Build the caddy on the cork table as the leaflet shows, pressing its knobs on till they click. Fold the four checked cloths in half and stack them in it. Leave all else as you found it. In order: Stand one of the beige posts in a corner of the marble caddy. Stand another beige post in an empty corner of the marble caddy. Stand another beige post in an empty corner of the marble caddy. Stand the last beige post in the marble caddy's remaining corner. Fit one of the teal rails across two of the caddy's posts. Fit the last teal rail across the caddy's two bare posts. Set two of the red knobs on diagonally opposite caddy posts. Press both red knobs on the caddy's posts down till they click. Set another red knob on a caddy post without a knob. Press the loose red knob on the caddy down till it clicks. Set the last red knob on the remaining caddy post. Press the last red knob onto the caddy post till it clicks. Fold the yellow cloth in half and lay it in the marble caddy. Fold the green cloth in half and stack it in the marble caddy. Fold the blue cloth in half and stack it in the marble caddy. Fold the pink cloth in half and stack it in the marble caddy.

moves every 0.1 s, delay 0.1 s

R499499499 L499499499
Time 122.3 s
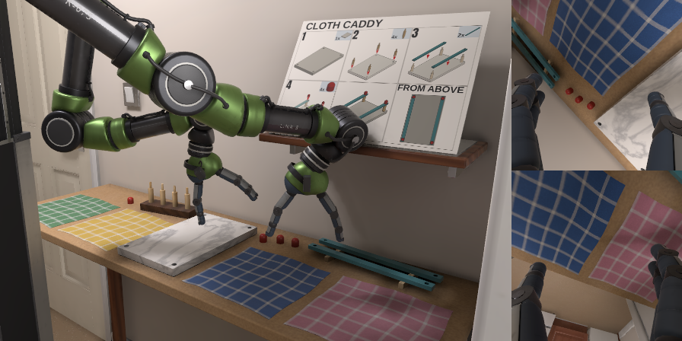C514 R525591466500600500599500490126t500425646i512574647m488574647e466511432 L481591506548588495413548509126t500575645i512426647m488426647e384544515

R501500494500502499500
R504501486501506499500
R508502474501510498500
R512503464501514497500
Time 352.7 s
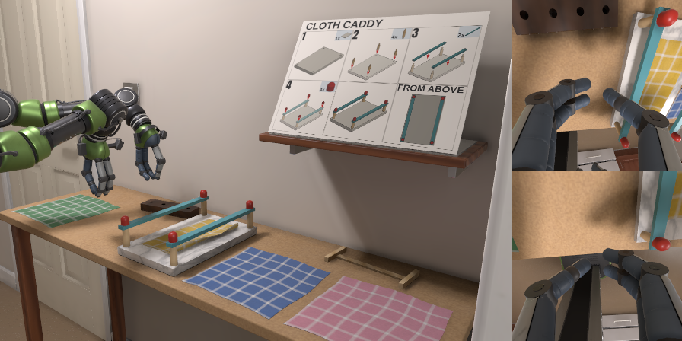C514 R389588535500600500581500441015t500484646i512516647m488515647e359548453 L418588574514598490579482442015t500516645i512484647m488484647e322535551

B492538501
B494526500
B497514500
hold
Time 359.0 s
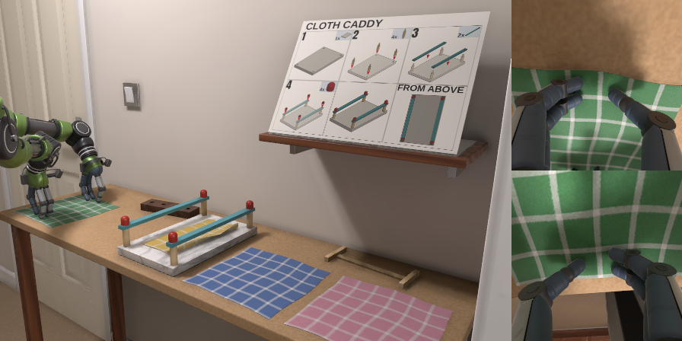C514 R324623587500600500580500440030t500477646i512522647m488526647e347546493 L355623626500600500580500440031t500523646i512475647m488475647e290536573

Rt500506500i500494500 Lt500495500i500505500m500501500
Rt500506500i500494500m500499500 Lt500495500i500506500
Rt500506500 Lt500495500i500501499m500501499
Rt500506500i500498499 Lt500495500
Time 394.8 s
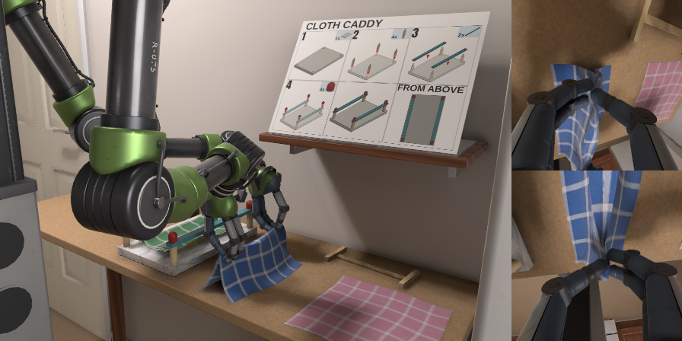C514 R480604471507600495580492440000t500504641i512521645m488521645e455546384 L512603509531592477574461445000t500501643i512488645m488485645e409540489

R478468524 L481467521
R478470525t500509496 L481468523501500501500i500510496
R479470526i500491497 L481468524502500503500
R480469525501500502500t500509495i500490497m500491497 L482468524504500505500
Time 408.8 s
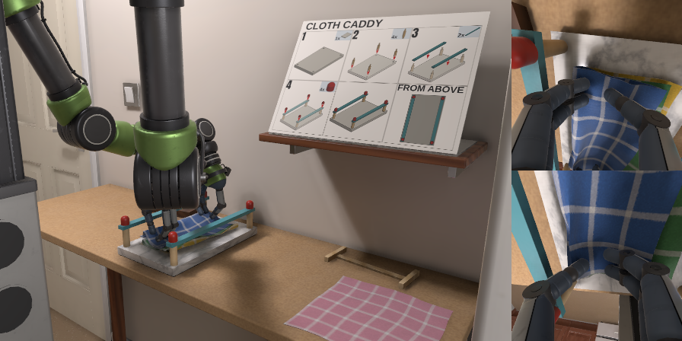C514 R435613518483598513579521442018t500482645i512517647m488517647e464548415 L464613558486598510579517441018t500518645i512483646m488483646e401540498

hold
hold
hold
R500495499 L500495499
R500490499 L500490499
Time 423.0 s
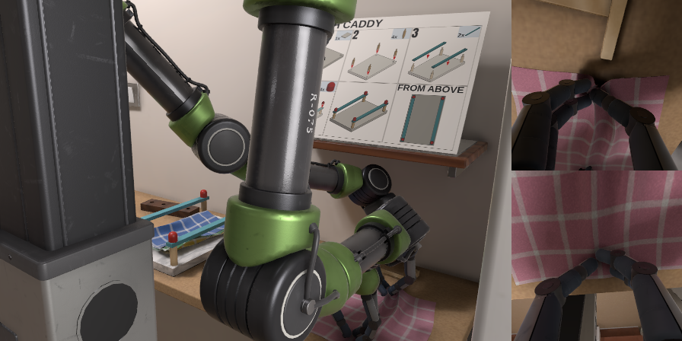C514 R543623424501600500580500440005t500493646i512507647m488523646e500559349 L573623463500600500580500440000t500500643i512485644m488488646e482540448

Rt500515492i500488494m500488497
Rt500511494m500491498
Rt500496504i500502501m500503503
Rt500496504m500501503
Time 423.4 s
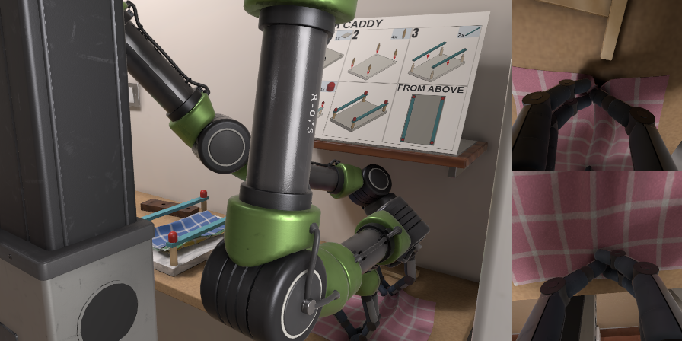C514 R543623424501600500580499440000t500503641i512506646m488513644e500559349 L573623463499600500580500440000t500500643i512485644m488488646e482540448

Rm500500502
Rm500497501
R499500500 L499499500500500500500
Rm500496501
R499500500t500504498i500496498m500497499
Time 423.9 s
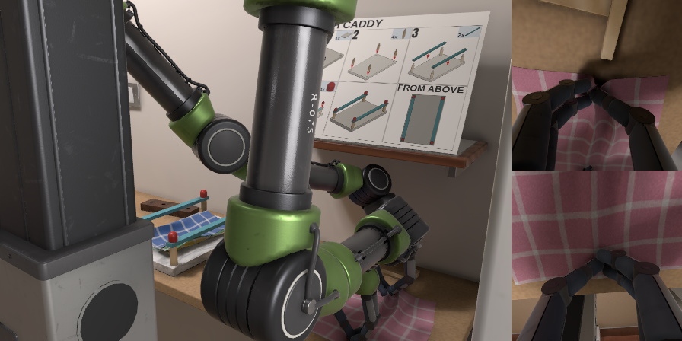C514 R543623424501600500580499440000t500500645i512508647m488514647e500559349 L573623463499600500580501440000t500500643i512485644m488488646e482540448

Rt500510495i500491496m500492497
Rt500514492i500487494m500489495
hold
R499499500t500509494i500488495m500492497
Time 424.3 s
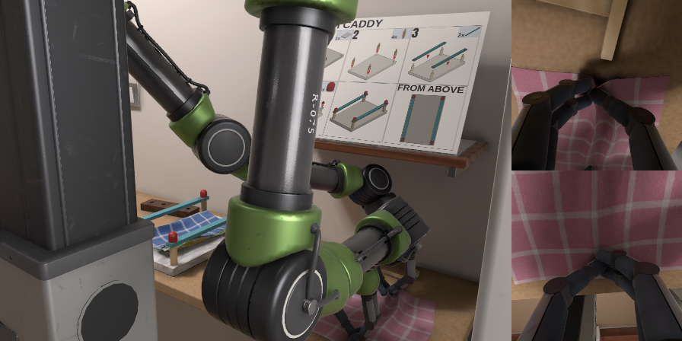C514 R543623424500600500580500440000t500504643i512507646m488510645e500559349 L573623463499600500580501440000t500500643i512485644m488488646e482540448

R499496500t500496499i500499498m500500499
R500494500t500483502i500513500m500512501
R500492501t500472503i500517501m500519502
R500492501i500519502
Rt500480501i500514501m500511501
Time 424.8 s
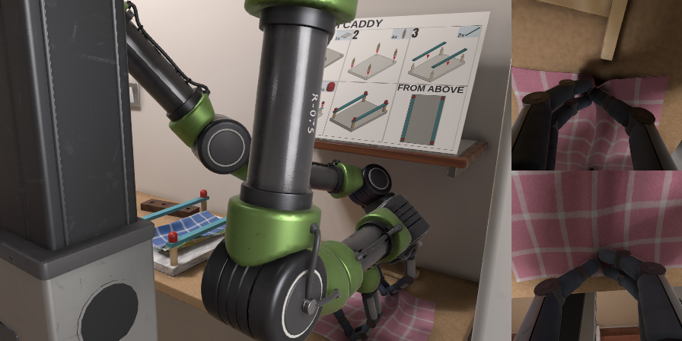C514 R543622424500600500580500440010t500490644i512515646m488518646e500559349 L573623463499600500580501440000t500500643i512485644m488488646e482540448

Ri500508500
R499498500
hold
hold
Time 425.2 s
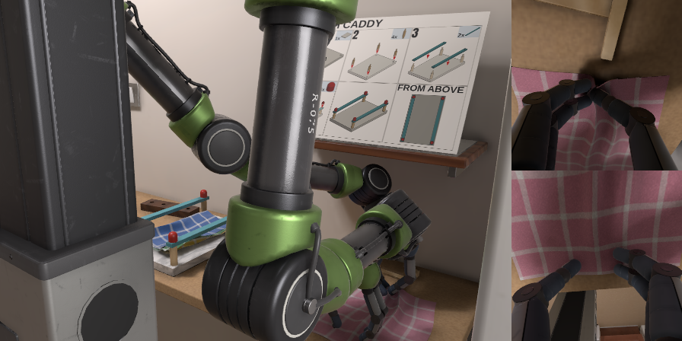C514 R543620425500600500580500440041t500471646i512528647m488529647e500559349 L573623463499600500580501440000t500500643i512485644m488488646e482540448

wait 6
R498500500
R498500501
hold
hold
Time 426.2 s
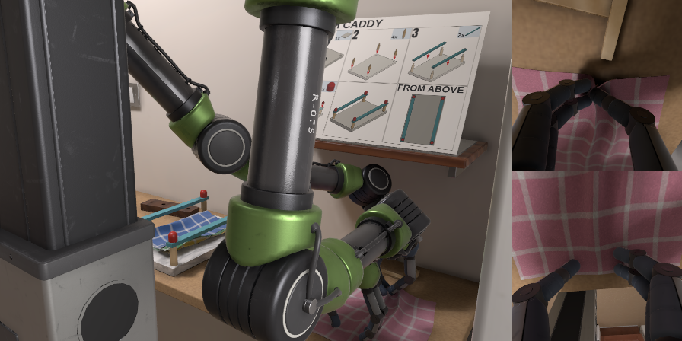C514 R543620425500600500580500440042t500470645i512529647m488529647e500559349 L573623463499600500580501440000t500500643i512485644m488488646e482540448

hold
R500501501
R501502502
R502503503
R501504503
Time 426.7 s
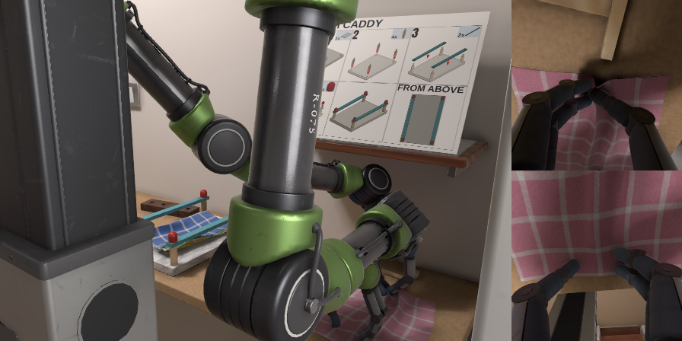C514 R543621425500600500580500440042t500470645i512529647m488529647e501559349 L573623463499600500580501440000t500500643i512485644m488488646e482540448

R501505502
R500505501
R499505500
R499504500
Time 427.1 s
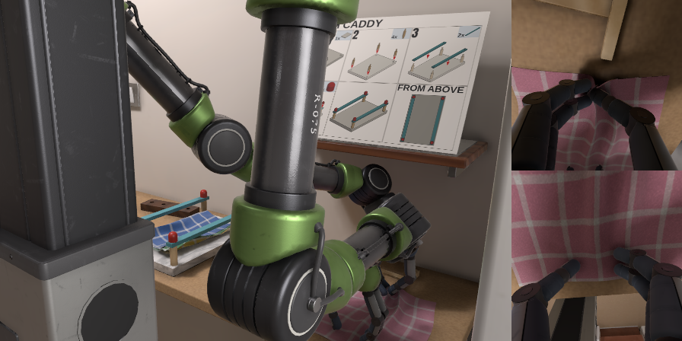C514 R544623426500600500580500440042t500470645i512529647m488529647e501559350 L573623463499600500580501440000t500500643i512485644m488488646e482540448

R499503500500500501500
R499502500
hold
hold
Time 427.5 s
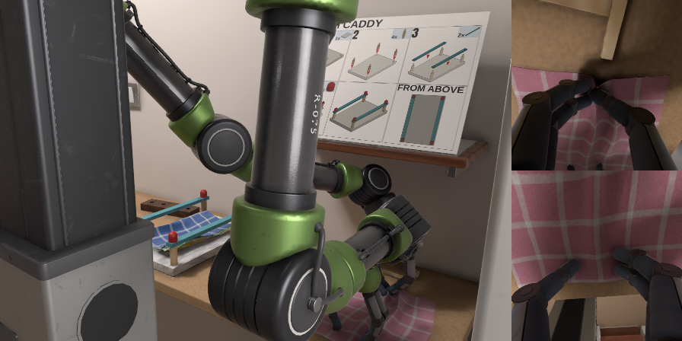C514 R544623426500600500580500440042t500470645i512529647m488529646e502559350 L573623463499600500580501440000t500500643i512485644m488488646e482540448

Rt500505500i500495500m500495500
hold
Rt500505500
Rt500505500i500495500m500495500
Rt500505500i500495500m500495500 L499500500
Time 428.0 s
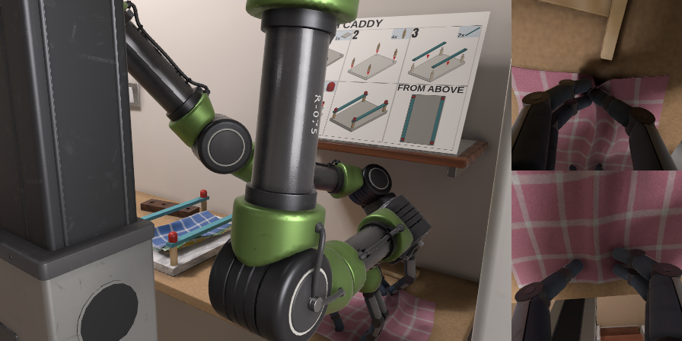C514 R544623426500600500580500440036t500475645i512528647m488527647e502560351 L573623463499600500580501440000t500500643i512485644m488488646e482540448

Rt500505500i500494500m500495500
Rt500505500m500494500
Rt500505500i500499500
Rt500505500m500498499
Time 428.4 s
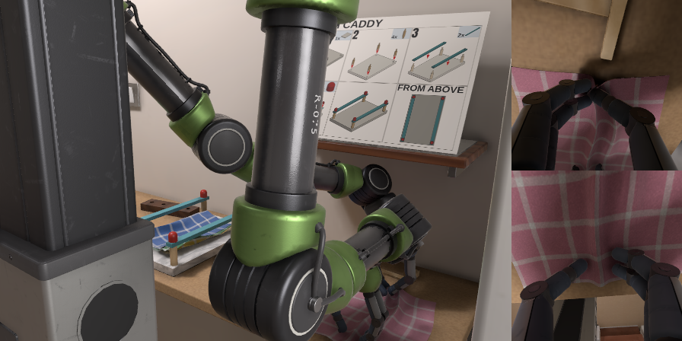C514 R544623426500600499580500440029t500480645i512527647m488526647e502560351 L573623463499600500580501440000t500500643i512485644m488488646e482540448

Rt500505500
Rt500505500
Rt500505500m500499500
Rt500505500i500499500
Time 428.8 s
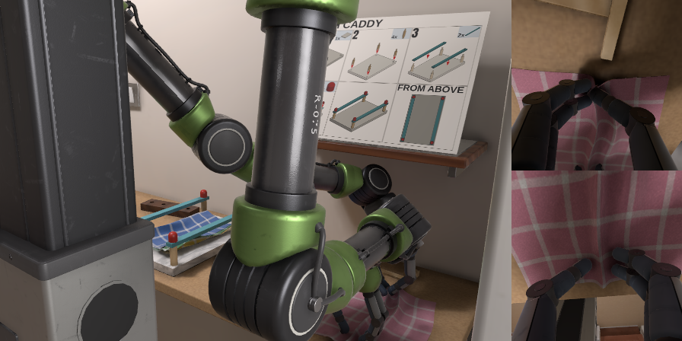C514 R544623426500600500580500440024t500486646i512528647m488525646e502560351 L573623463499600500580501440000t500500643i512485644m488488646e482540448

Rt500505500
Rt500506500
Rt500506500i500499500
Rt500502499m500499500
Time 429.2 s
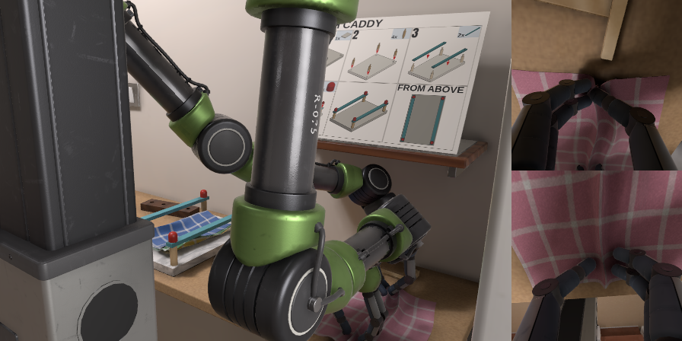C514 R544623426500600500580500440019t500491646i512529647m488526647e502560350 L573623463499600500580500440000t500500643i512485644m488488646e482540448

Rt500508496i500493498m500493498
Rt500513493i500488497m500488497
Rt500515492i500485496m500486496
Ri500488497
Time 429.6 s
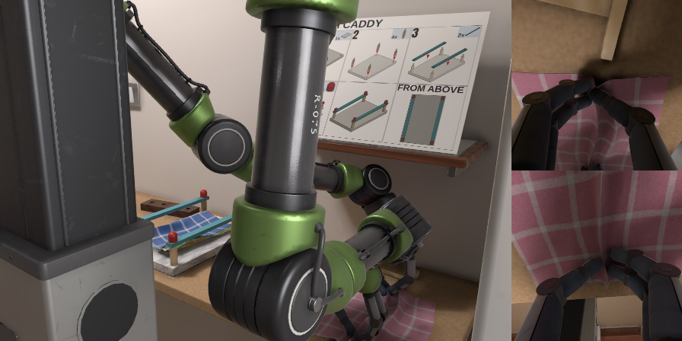C514 R544623426500600500580500440004t500500642i512523645m488519645e502560351 L573623463499600500580501440000t500500643i512485644m488488646e482540448

Ri500491498
Rt500505498m500493498
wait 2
R498500499t500506497i500492498 L499499500499500499500
R498499500 L499498500498500498500
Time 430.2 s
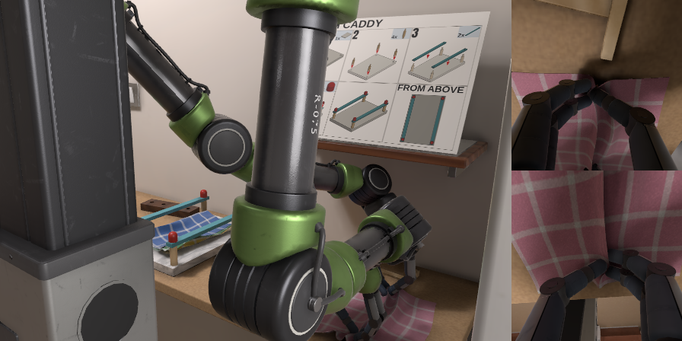C514 R544623426500600500580500440000t500504640i512520645m488517645e502560351 L573623463499600500580501440000t500500643i512485644m488488646e482540448

R498498500500500499500 L499497500498500496500
R498497500i500492498m500492498 L498496500497500495500
R498497499 L498495500497500495500
R499496499499500499500 L497494500496500494500
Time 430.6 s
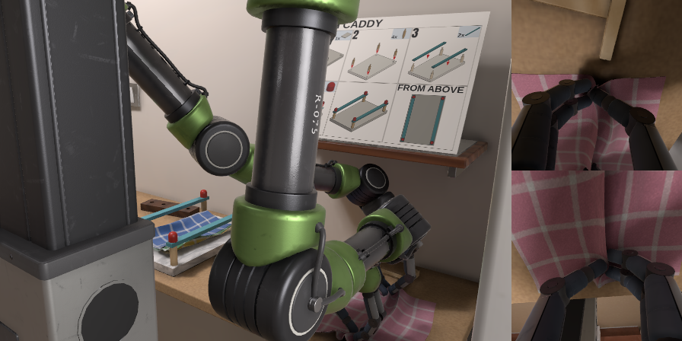C514 R544623426500600500580500440000t500504640i512519645m488517645e502559350 L574623463503600498580497440000t500500643i512485644m488488646e480541448

R499494500t500507497i500492498 L498493501495500493500
R498492501499500498500 L497492501494500492500
R497490501498500497500 L497489501492500490500
R497488500497500496500t500508496m500491497 L497486501491500488500
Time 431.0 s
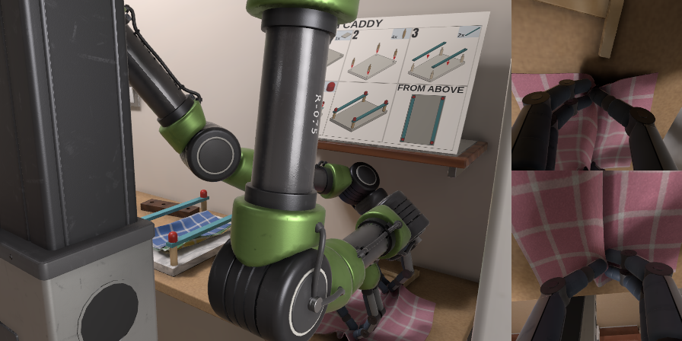C514 R544621426501600499580498440000t500504641i512518645m488517645e502559350 L573621463510599492579488440000t500500643i512485644m488488646e476544449

R496486501497500495500i500492497 L496484500490500487500
R495483501496500495500 L495482501490500486500
R494480501495500494500 L494479501489500485500
R493478501495500493500 L494477501488500484500
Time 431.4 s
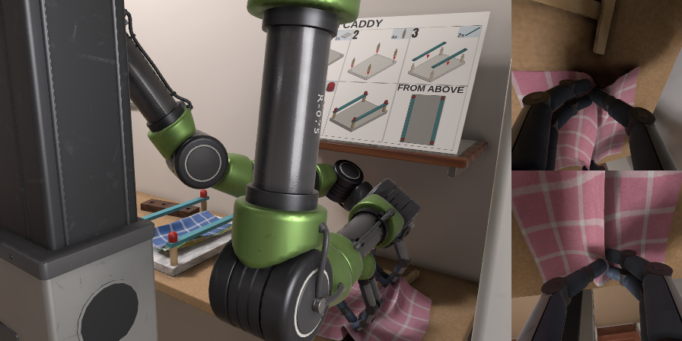C514 R543617426506600495580492440000t500504641i512517645m488517645e502559349 L573616463524596482576470443000t500500643i512486644m488488646e469548449

R492476501495500492500 L493475501488500484500
R491475502494500492500 L491474502488500484500
R489473503494500492500 L489472502488500484500
R486471504494500492500 L486470504488500484500
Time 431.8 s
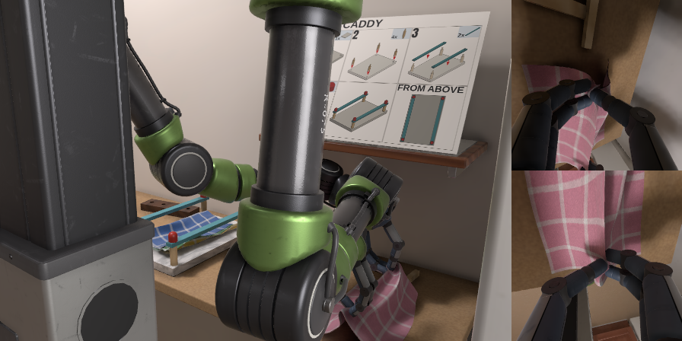C514 R541610427515598489579482441000t500504641i512517645m488517645e504559347 L571608463540587470569450448000t500500643i512486644m488488646e462551449

R482469505494500493500 L483469505488500484500
R479469506495500494500 L480469507489500485500
R476473509497500495500 L476473510491500488500
R475478512498500497500 L474479512493500491500
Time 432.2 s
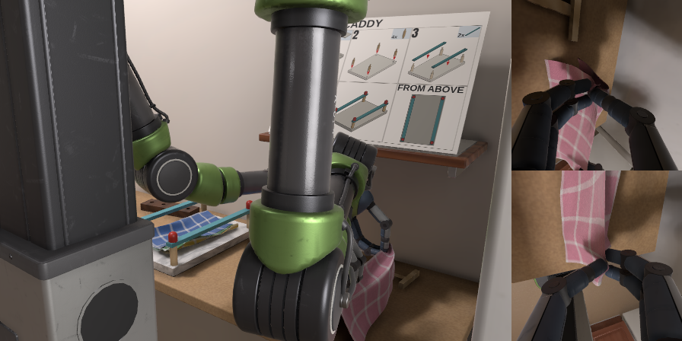C514 R536600428523596483577471443000t500504641i512517645m488517645e508560349 L567598465554573459559432456000t500500643i512486644m488488646e454554449

R475486513 L475486513
R477492513500500501500 L477492513
R480496512501500502500 L480495513
R483498511 L483498511
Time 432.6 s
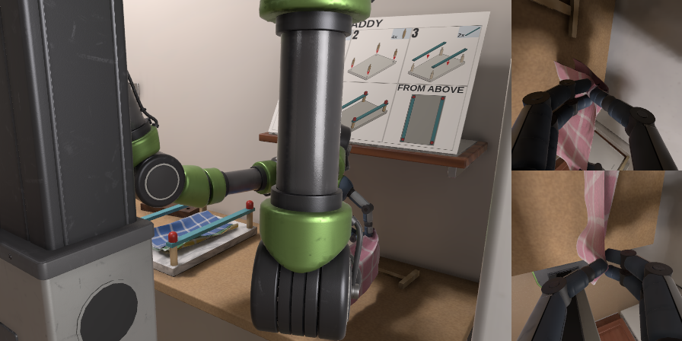C514 R528594433526595481576468443000t500504641i512517645m488516645e511560352 L559592469560566455553425460000t500500643i512486644m488488646e448556448

R485498509501500502500 L485499509
R487498508501500502500 L488499507
L492499505
Rm500491497
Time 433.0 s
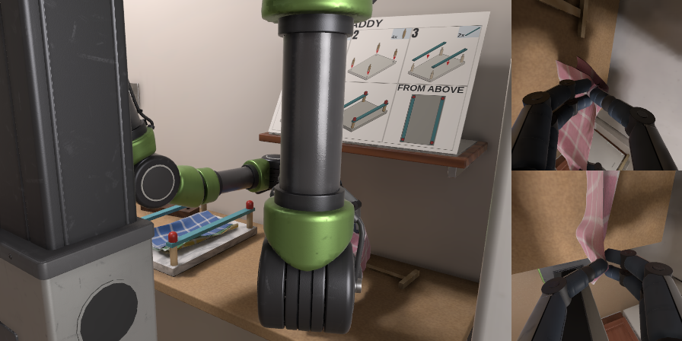C514 R523594436524596482577470443000t500504641i512517645m488516645e512561354 L554591472560566455553425461000t500500643i512486644m488488646e446557448

hold
R499500499
hold
hold
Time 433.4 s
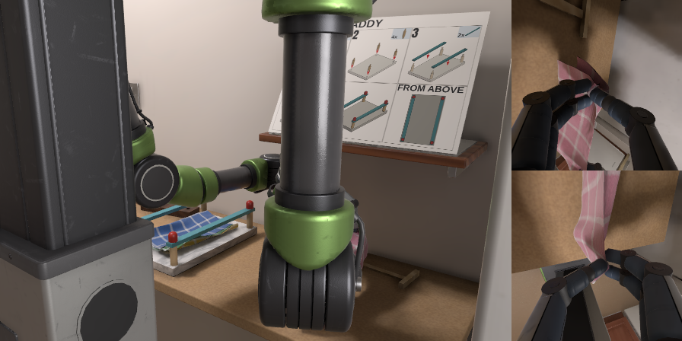C514 R522593437523596483577471443000t500504641i512517645m488516645e512561355 L553591473560566455553425461000t500500643i512486644m488488646e446557448

hold
hold
hold
hold
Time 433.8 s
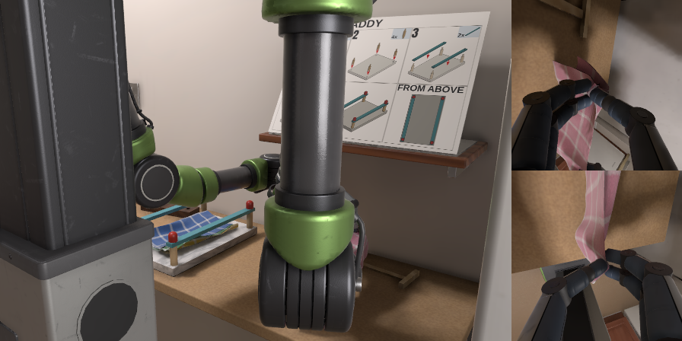C514 R522594437523596483577471443000t500504641i512517645m488516645e512561355 L553591473560566455553425461000t500500643i512486644m488488646e446557448

hold
hold
hold
hold
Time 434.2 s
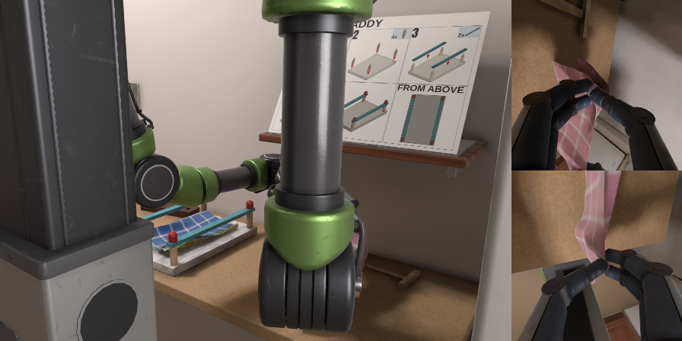C514 R522594437523596483577471443000t500504641i512517645m488516645e512561355 L553591473560566455553425461000t500500643i512486644m488488646e446557448

hold
hold
hold
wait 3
B500505500
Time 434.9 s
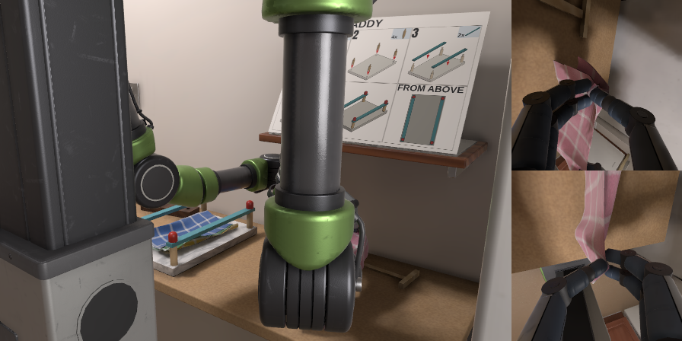C514 R522594437523596483577471443000t500504641i512517645m488516645e512561355 L553591473560566455553425461000t500500643i512486644m488488646e446557448

B500515500
B501528500
R496499502500500499500 L495499502 B501539501
B501548501
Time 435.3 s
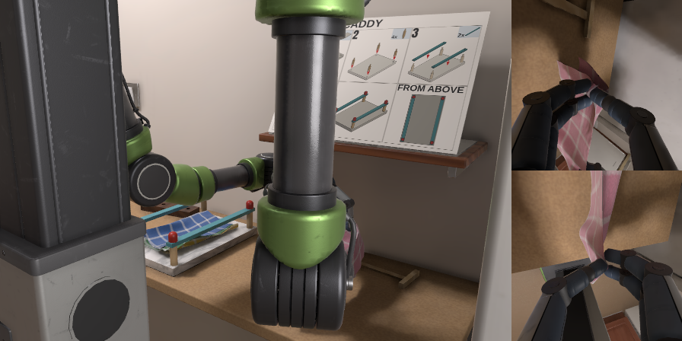C514 R518594440522596483577472443000t500504641i512517645m488516645e507561359 L549591476559567455553425460000t500500643i512486644m488488646e441557452

B501556501
B501561501
B501564501
L500499499 B502564500
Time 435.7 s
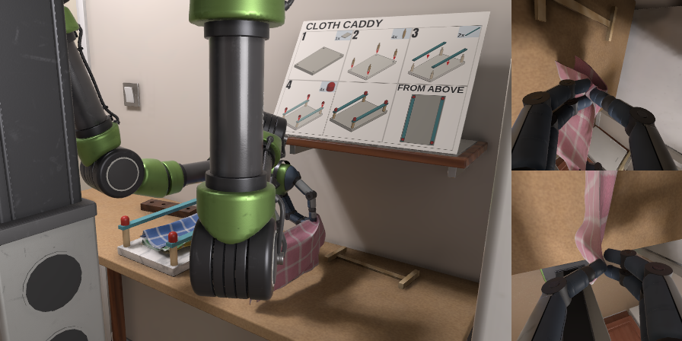C514 R499593455523596483577471443000t500504641i512517645m488516645e489561373 L529591491560566455553425461000t500500643i512486644m488488646e422557466

B502562500
B501558501
B501552501
B501544501
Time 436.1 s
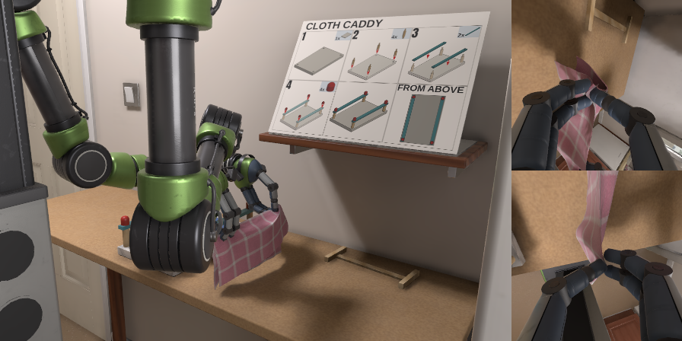C514 R478593472523596483577471443000t500504641i512517645m488516645e468561389 L508591508560566455553425461000t500500643i512486644m488488646e402557483

B501534500
B501522500
R502500497 B500510500
hold
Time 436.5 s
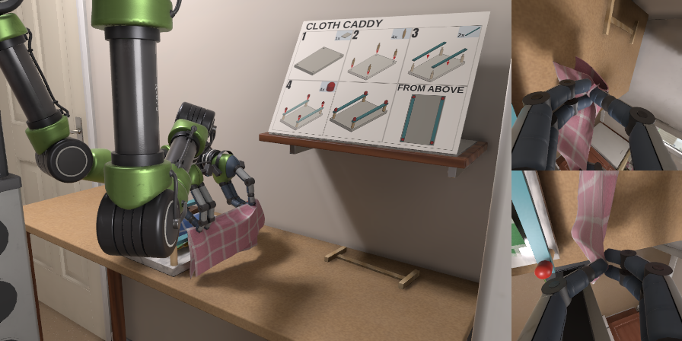C514 R465593482524596483577471443000t500504641i512517645m488516645e456561399 L496591518560566455553425461000t500500643i512486644m488488646e390557492

hold
hold
hold
hold
